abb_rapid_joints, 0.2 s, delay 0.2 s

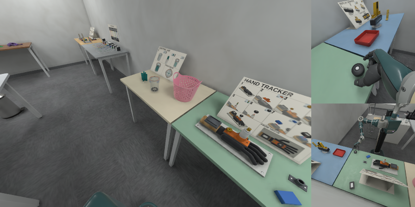R joints 91 121 -125 121 -1 -47 162, 323 -582 826, 74 -6 -67, -9 -100 0, 51, tips 15 2 125, 15 92 126, 6 44 74, -10 41 66, -21 39 60. Torso joints 620. Base. Camera 122 38 1350, 65 39 -66, 51 -86 0
MoveAbsJ [91.4,121.3,-125.0,120.6,-0.6,-46.9,162.0], vmax, fine, tool0;
g_MoveTo 51.3;
Set_thumb [15.3,1.7,124.9];
Set_index [15.1,92.4,125.9];
Set_middle [6.2,43.6,74.5];
Set_ring [-9.8,40.5,65.7];
Set_little [-21.3,39.1,59.9];
Set_torso [619.7];
Set_base [0.0,0.0,0.0];

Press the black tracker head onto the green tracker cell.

MoveAbsJ [93.5,116.8,-128.6,116.6,-2.0,-47.2,165.3], vmax, fine, tool0;
g_MoveTo 45.3;
Set_thumb [15.4,8.6,124.8];
Set_index [15.2,85.6,125.9];
Set_middle [6.2,43.6,73.5];
Set_ring [-9.8,40.5,64.7];
Set_little [-21.3,39.1,59.0];
Set_torso [618.4];
Set_base [-0.1,0.0,0.0];
